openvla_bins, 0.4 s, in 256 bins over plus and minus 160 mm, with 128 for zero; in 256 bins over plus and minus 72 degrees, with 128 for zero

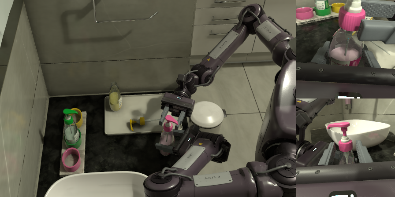R 72 85 1335, -35 65 -67, -94 -27 22, 44. L 57 142 1382, -81 -12 57, 50 -63 59, 65. Base. Camera 2014, 0 -68 -73

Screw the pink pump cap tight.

134 103 123 173 108 139 103 128 128 128 128 128 128 127 128 128 128
